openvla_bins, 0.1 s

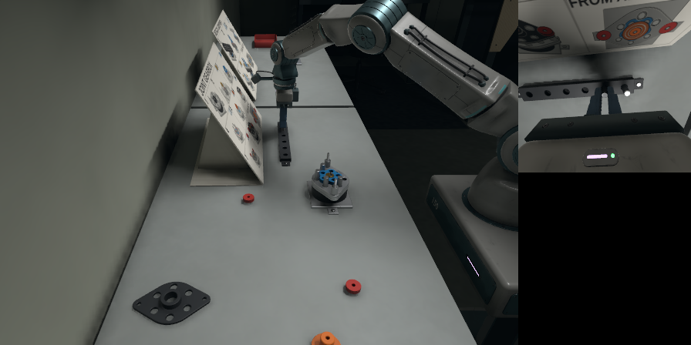R 77 -161 1202, 0 84 54, 1 -54 84, 10. Camera 563, -1 -84 -55

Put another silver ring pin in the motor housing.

128 124 125 128 128 128 1
